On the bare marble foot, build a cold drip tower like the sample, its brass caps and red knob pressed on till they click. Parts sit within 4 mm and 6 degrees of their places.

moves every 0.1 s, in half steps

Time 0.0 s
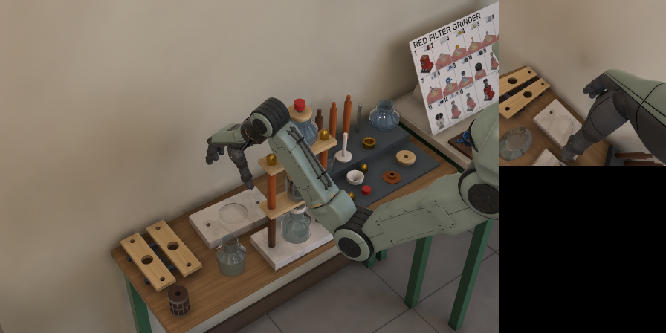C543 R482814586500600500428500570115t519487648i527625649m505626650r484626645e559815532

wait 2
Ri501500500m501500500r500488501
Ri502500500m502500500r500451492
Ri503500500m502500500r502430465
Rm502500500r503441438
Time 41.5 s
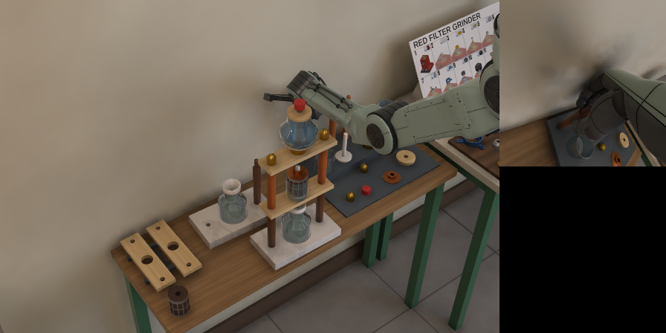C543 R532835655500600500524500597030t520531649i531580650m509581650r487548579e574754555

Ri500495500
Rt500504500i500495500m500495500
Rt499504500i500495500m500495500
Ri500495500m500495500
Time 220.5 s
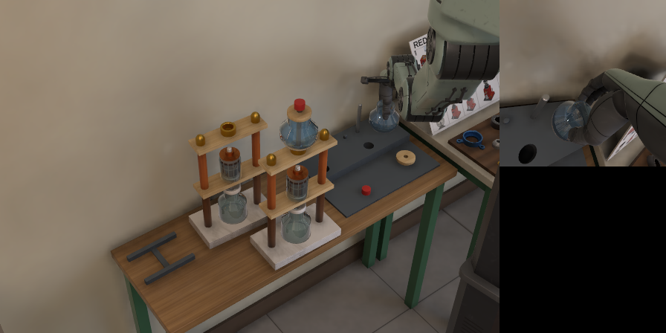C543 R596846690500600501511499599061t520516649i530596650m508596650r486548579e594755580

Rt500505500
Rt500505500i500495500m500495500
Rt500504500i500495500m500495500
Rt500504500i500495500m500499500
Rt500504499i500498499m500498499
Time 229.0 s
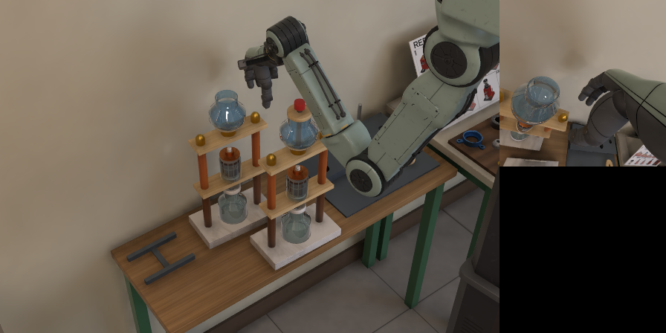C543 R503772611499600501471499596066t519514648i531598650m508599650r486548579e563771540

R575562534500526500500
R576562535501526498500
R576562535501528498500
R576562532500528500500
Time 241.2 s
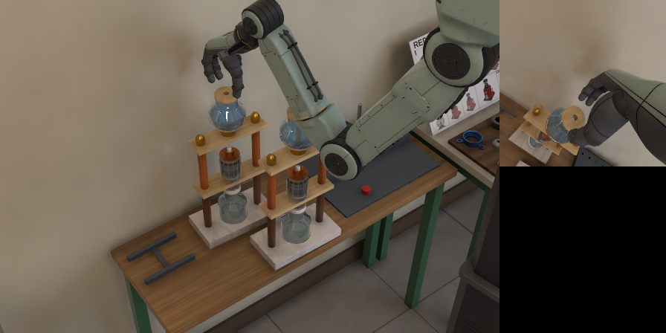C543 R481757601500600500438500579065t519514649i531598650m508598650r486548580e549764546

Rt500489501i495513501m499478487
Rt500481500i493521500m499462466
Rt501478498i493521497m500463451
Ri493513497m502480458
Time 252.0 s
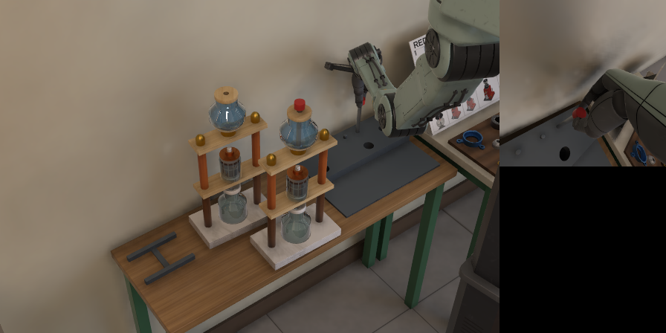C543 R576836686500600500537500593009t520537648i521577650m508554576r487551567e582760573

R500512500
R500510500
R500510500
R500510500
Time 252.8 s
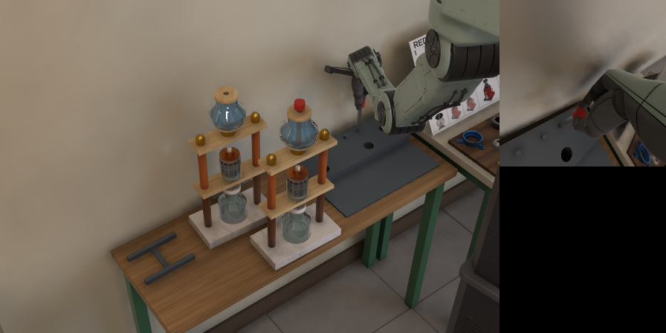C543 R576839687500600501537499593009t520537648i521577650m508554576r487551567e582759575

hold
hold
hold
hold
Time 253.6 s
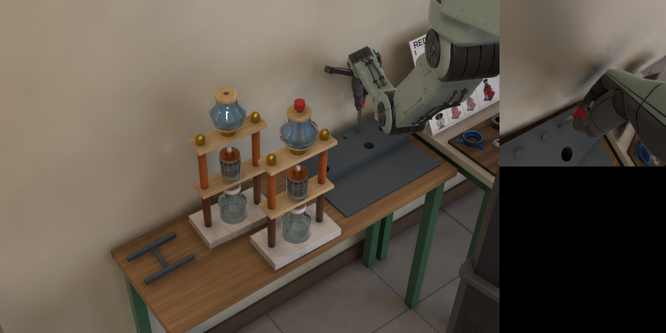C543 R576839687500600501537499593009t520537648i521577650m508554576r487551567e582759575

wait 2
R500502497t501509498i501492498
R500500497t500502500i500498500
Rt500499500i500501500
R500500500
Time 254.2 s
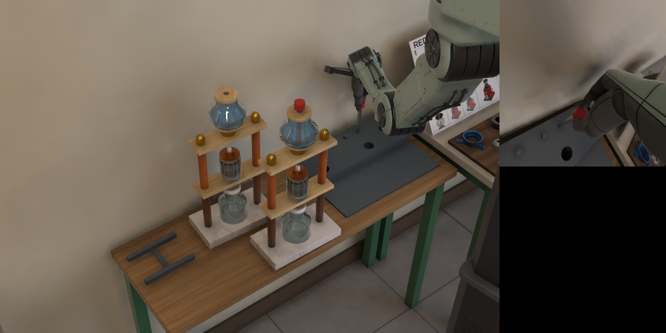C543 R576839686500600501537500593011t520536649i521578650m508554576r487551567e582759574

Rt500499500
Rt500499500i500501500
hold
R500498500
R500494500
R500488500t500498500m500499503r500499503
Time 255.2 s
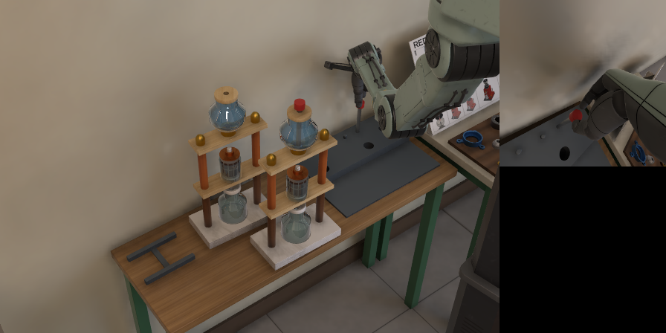C543 R576835686500600501537499593014t520533649i521580650m508552585r487550574e582760573

Rm500500503r500499505
R500498500i499500500m500500503
Rm500500502
Rm500500502
Rt500501500i500498500
Rt500504500i501495500
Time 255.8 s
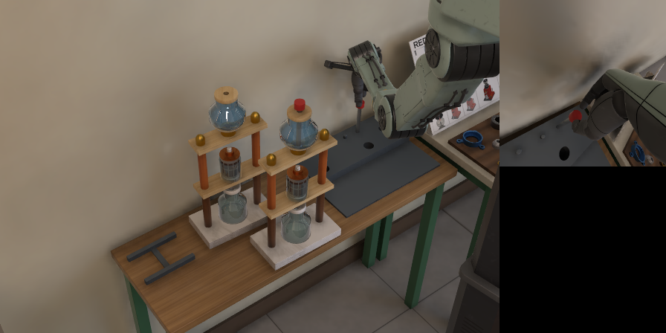C543 R576834686500600501537500593015t520533648i520581650m508553589r487549579e582760573

hold
Rt500504500i501495500
Rt499503500i500495500
Rt500503500i500495500
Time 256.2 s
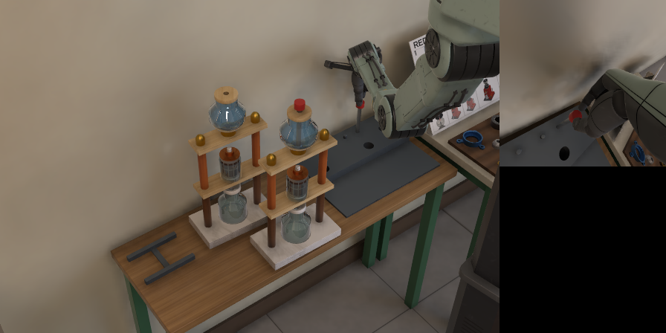C543 R576834686500600501537500593007t520537648i521574650m508553589r487549579e582760573

Rt500504500i500495500
Rt500504500i501495500
Rt500504500i501495500
Rt500504500i501495500
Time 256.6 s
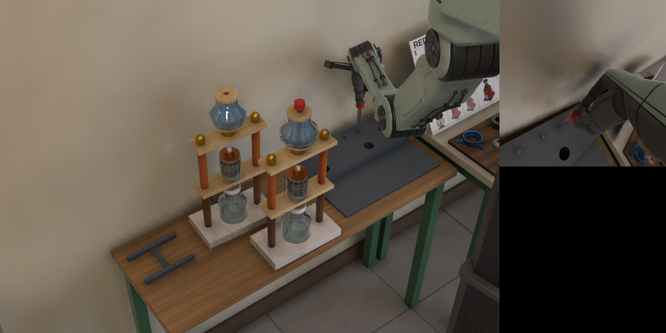C543 R576834686500600501537500593000t520542649i522568650m508553589r487549579e582760573

Rt500504500i501495500
Rt500504500i500496500
R500508500t500504500i500497500
R500518500501502498500t500504500
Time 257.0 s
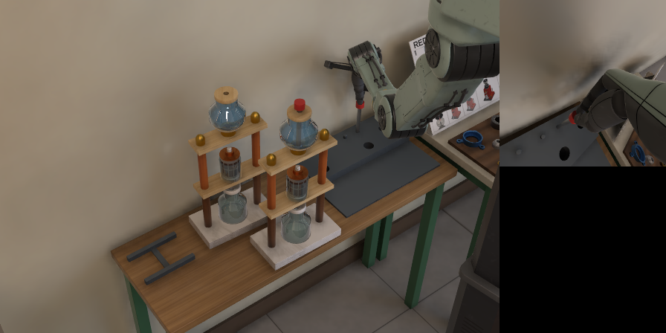C543 R576834686500600501537499593000t520546649i522564651m508553589r487549579e582760573

R500530497t500501500
R500540490t502517494i504481493m500500498r500500499
R501550483t504533484i507464482m500499496r500500496
R502554481t506543475i508454470
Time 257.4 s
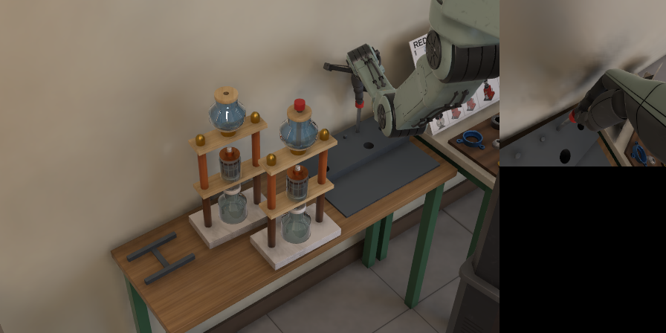C543 R576835687500600504537496593000t520549648i527560650m508552587r487549578e582759573

R501556478m500500496r500500496
Ri508458472m500500496r500500497
Rm500500496r500500497
Rm500500496r500501497
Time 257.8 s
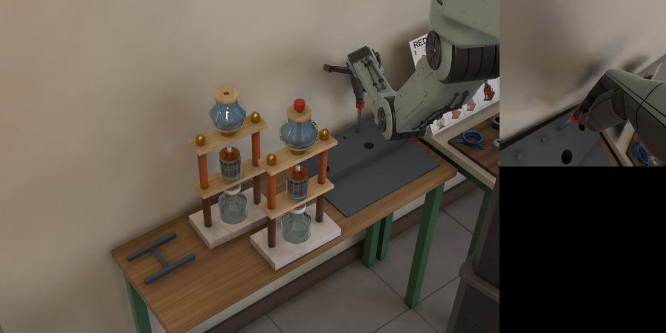C543 R575835687499600506537495593000t515549648i524557649m508552582r487549573e582760572

Rm500500496r500501497
R505552484t510542477i508461473r500500497
R502530491494500498500t508529486i505475485m500500501r500499501
R500504497498500499500t505502497i499503498m500500507r500499506
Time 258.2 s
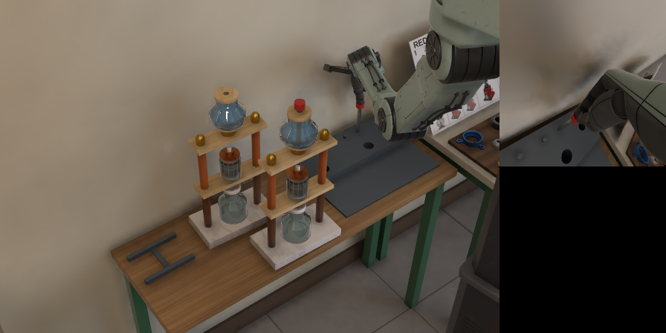C543 R575835686499600505537495593000t515549648i524557649m508552578r487549570e582761571

R499482502t504481501i496523501m500499509r500500508
R498464503497500498500t504478503i497523501m499500508r500500507
R502456501494500498500t502482503m499501504
R506470499493500500500m500501502
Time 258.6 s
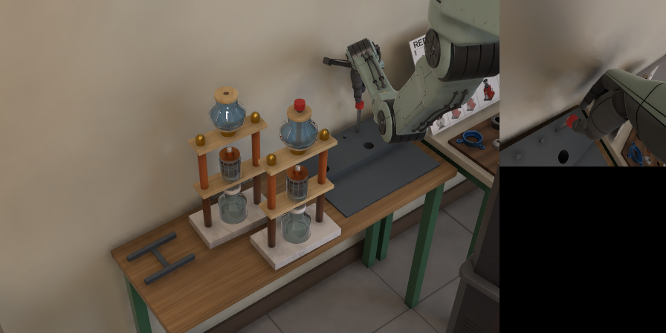C543 R576829687500600503537497593017t519530649i520581650m508552589r487549579e582761571

R503500502494500498500
R500524503496500499500
R500522503
hold
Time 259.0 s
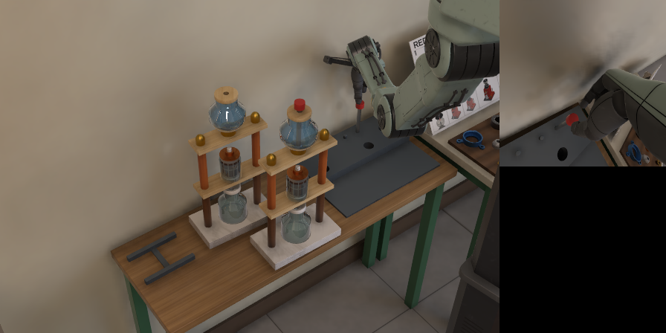C543 R576831687500600500537500593020t519529649i520583650m508552589r487549579e582760573

hold
hold
R500506497
R500512497
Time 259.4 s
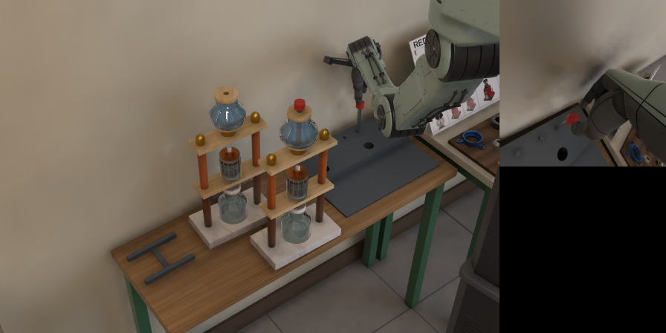C543 R576831687500600500537500593020t519529649i520583650m508552589r487549579e582760573

R501520498
R501526498500498500500
R500532500
R500532500
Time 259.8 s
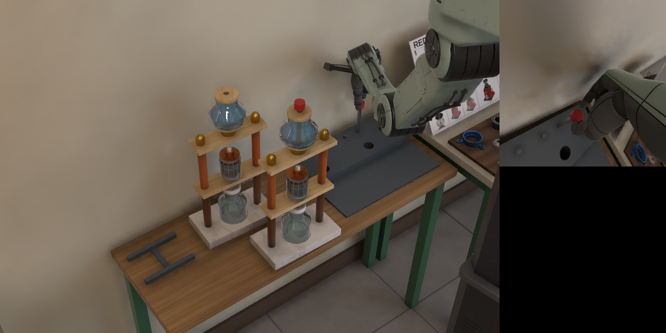C543 R576836686500600500537500593020t519529649i520583650m508552589r487549579e582759574

R500518500
R500506500
hold
hold
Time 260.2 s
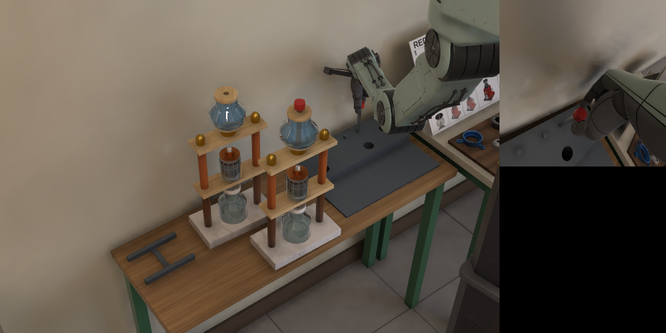C543 R576840687500600500537500593020t519529649i520583650m508552589r487549579e582758575

Rt500504500i500498500
Rt500507500i500495500
Rt500507500i500495500
Rt500506500i501494500
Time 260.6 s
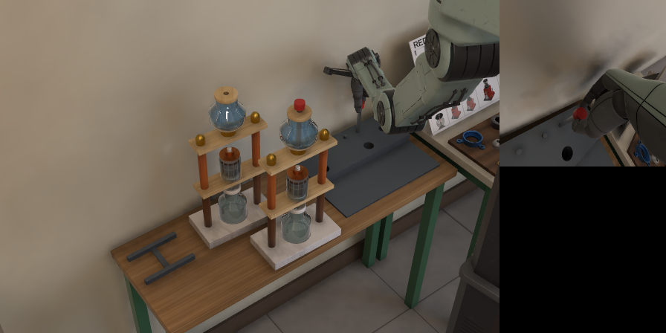C543 R576840687500600500537500593012t520534649i520579650m508552589r487549579e582759575

Rt500506500i501494500
Rt500502499i500498499
Rt500507498i500494498m500500499r500500499
Rt501512496i502489496m500499496r500500496
R500496500t501515495i502486496
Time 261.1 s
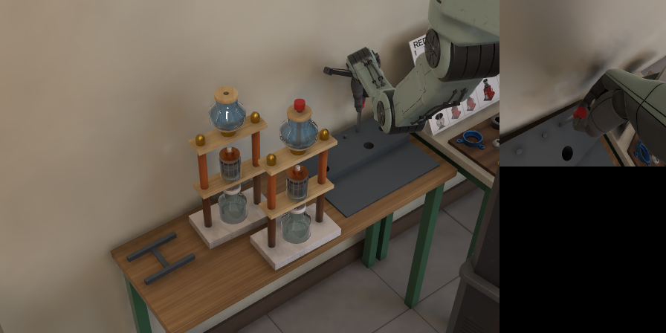C543 R576840686500600500537500593009t520537649i521577650m508552588r487549578e582759575

R500478500t501514496m500500496r500500496
R498458499m500500496r500500497
R498442499500498500500m500500496r500500497
R498436493500496500500m500500496r500500497
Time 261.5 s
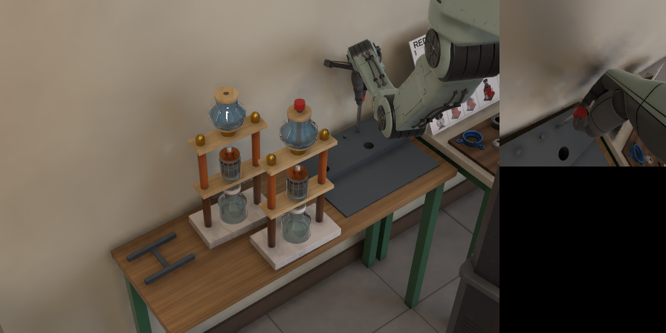C543 R576831686500600501536499593008t519538648i521577650m508552583r487549573e582760572

R491438476500492500500m500500496r500501497
R481440458500488500500
R474444442500488500500m500500497r500501497
R467448427498486499500
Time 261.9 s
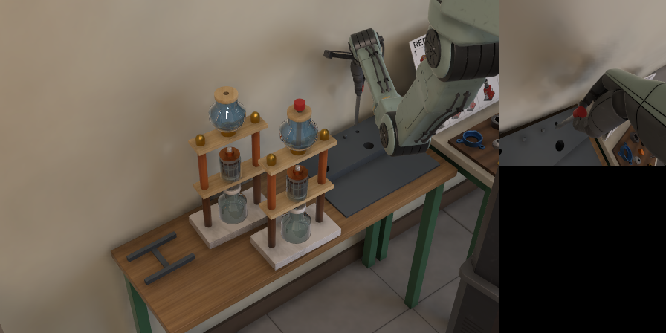C543 R573818678500600502529498596008t519538648i521577650m508552578r487550570e583766562

R463450419497482500500t502513496m500501498r500501498
R459450421499480502500
R452448424497480500500m500502499r499502499
R447448427497480500500
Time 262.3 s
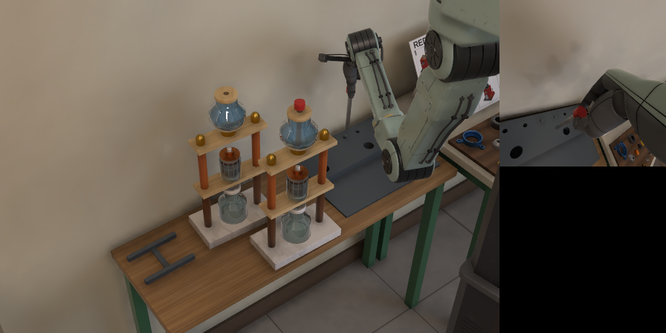C543 R564806660500600501515499599008t520538648i521577650m508553576r487551568e583772548

R440448434497480500500
R435448440497480500500
R429448448497482500500
R425448453497482500500
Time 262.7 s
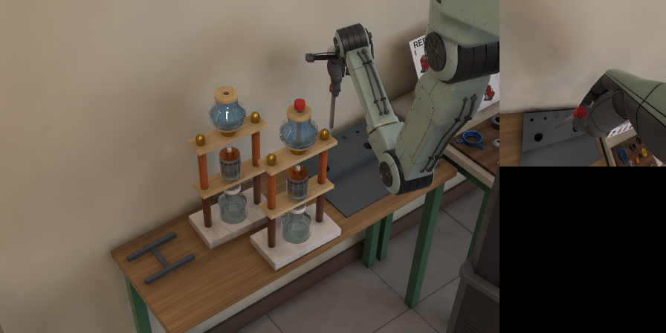C543 R550794647500600501501499600009t520538648i521577650m509554576r486552567e581774543

R420448457499482502500
R417450460499484502500
R427454464498488499500
R442464474498492499500
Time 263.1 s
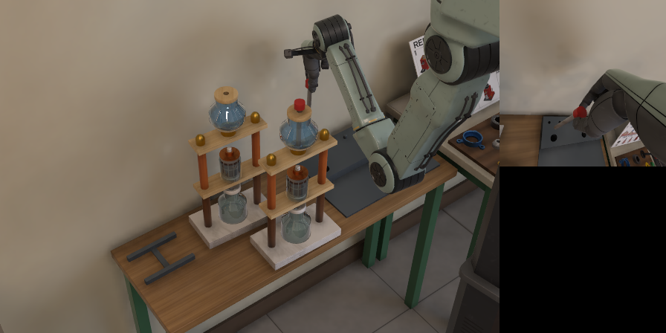C543 R533783638500600501489499599009t520538648i521577650m509554576r486552567e576773544

R464478485499494502500
R485490494
hold
hold
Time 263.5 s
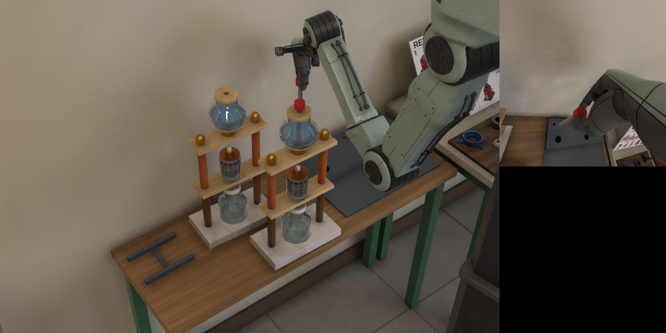C543 R528781636500600501487499599009t520538648i521577650m509554576r486552567e573772545

hold
R497494500
R500480500e499480502
R500462500e500462500
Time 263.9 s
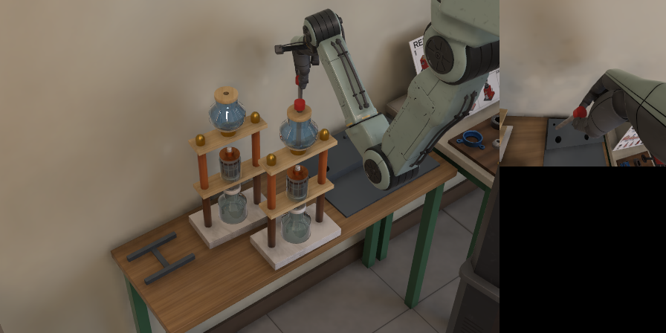C543 R528778636500600501487499599009t520538648i521577650m509554576r486552567e573770545

R500454500e500456500
R501458498e499458502
R501466498e502462497
R500482500e502476497
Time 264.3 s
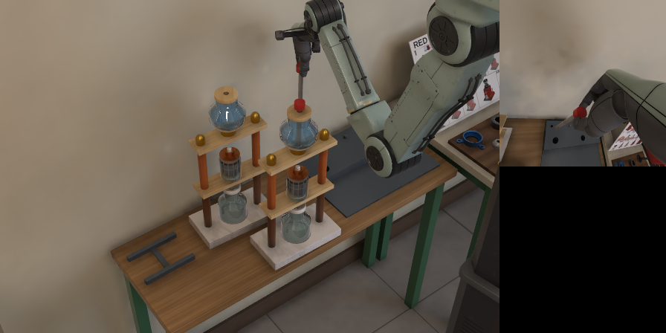C543 R528769636500600501487499599009t520538648i521577650m509554576r486552567e573761545

hold
hold
hold
hold
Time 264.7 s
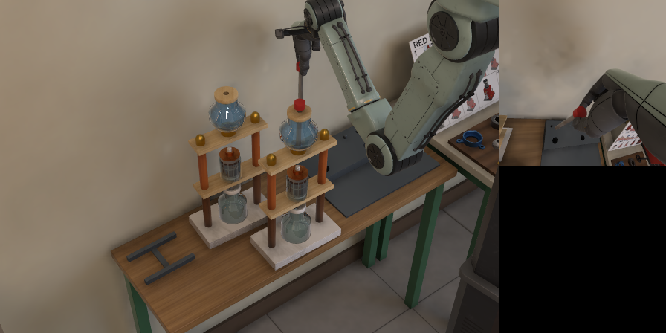C543 R528769636500600501487499599009t520538648i521577650m509554576r486552567e574760545

hold
B498500500
B488500500
B475500500
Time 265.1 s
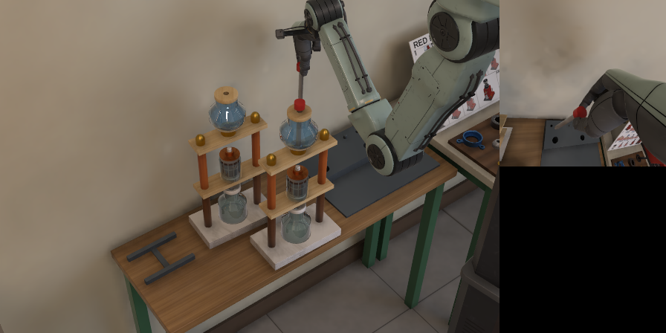C543 R529769635500600501487499599009t520538648i521577650m509554576r486552567e575760544

B462500500
B455500500
B454500500
B459500500
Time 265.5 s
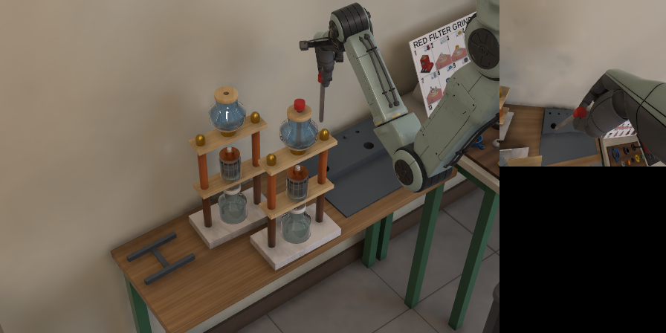C543 R544768621500600501487499599009t520538648i521577650m509554576r486552567e588760531

B468500500
B481500500
hold
hold
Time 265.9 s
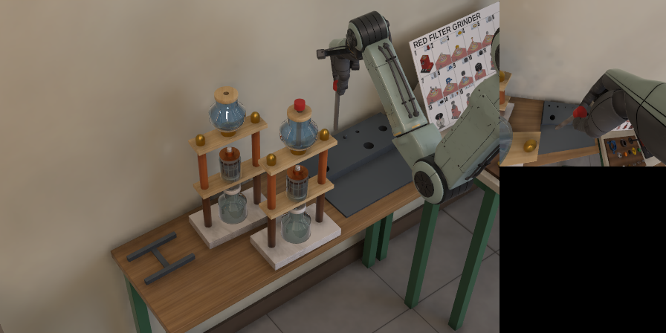C543 R550768614499600501487499599009t520538648i521577650m509554576r486552567e595760524

hold
hold
hold
hold
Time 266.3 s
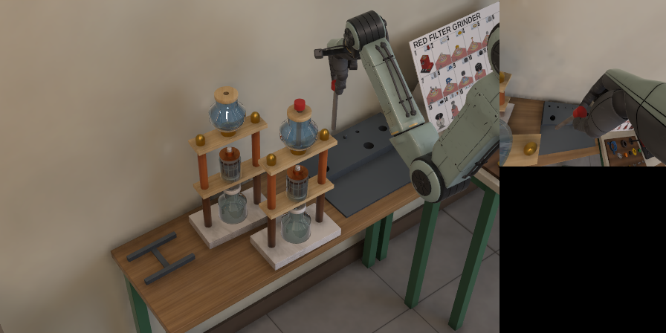C543 R549769615500600501487499599009t520538648i521577650m509554576r486552567e595760524

hold
hold
R476482499
R452462494498498499500
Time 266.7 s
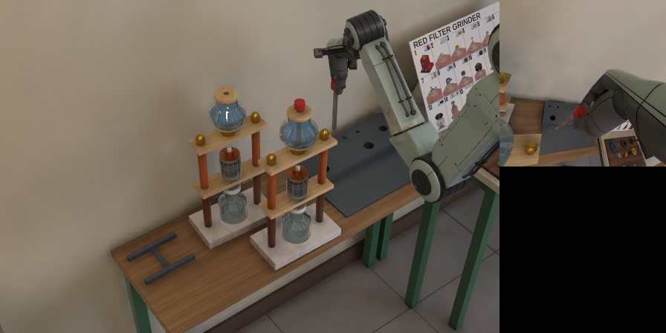C543 R547767615500600501487499599009t520538648i521577650m509554576r486552567e594760525

R436448489
R425442486
R421438485
R422436484
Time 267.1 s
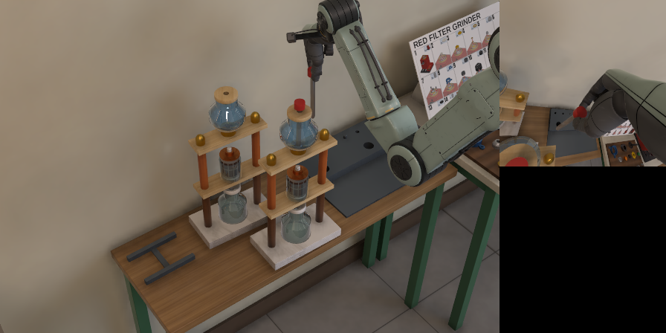C543 R534757612500600500486500599009t520538648i521577650m509554576r486552567e582754532

R424436485
R424436485
R422436484499500502500
R422438484
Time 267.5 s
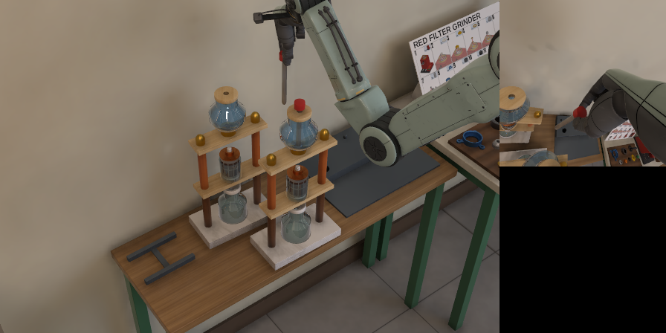C543 R514741608500600500486500599009t520538648i521577650m509554576r486552567e567745538

R421438485
R424436485
R424436485
R422440484
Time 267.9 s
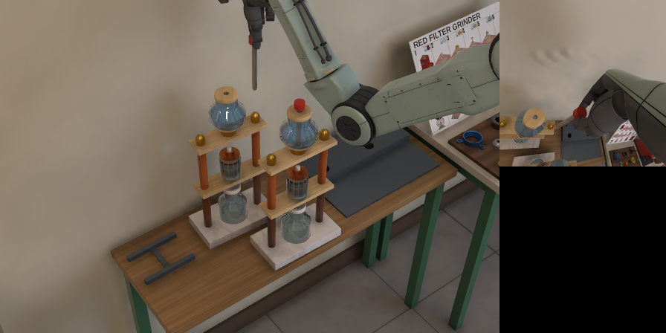C543 R497727605500600500486500599009t520538648i521577650m509554576r486552567e552732541

R421454485
R424476485
R450510490
R479534494
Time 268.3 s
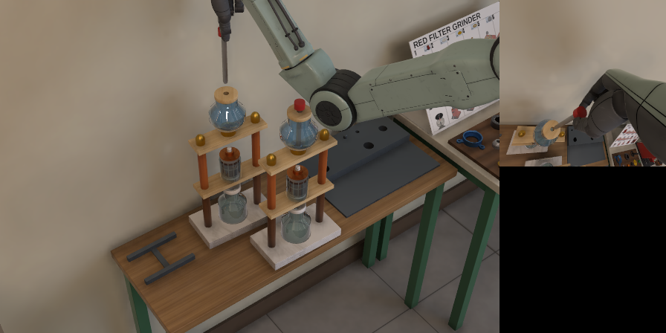C543 R481722602501600500486500599009t520538648i521577650m509554576r486552567e542724540

R497528500
R503510502
hold
hold
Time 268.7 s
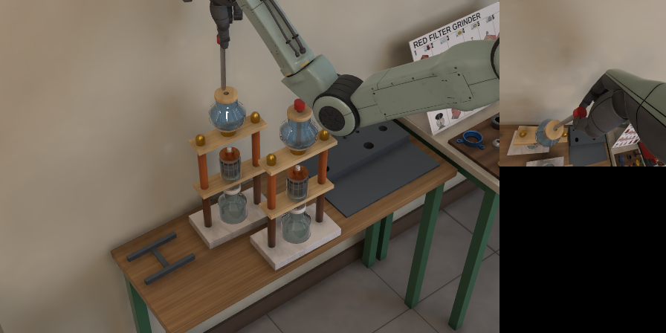C543 R481725602500600500486500599009t520538648i521577650m509554576r486552567e544726539

hold
hold
hold
hold
